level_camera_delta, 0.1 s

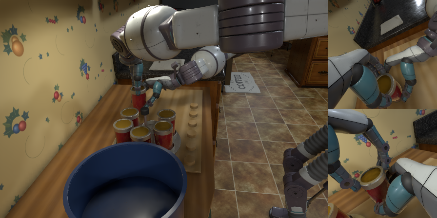R -119 485 902, -60 60 -53, -66 1 76, 58, tips 21 18 153, 30 97 155, 5 97 155. L -126 407 901, -1 100 -3, 14 -2 -99, 60, tips 22 -15 153, 34 -96 155, 9 -95 155. Base. Camera 551, -2 50 87, 100 4 0

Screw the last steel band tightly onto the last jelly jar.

R501499499500500500485t502531494i499479496m502488497 L502500503500542499485t501479497i499509499m500510498 B500500500
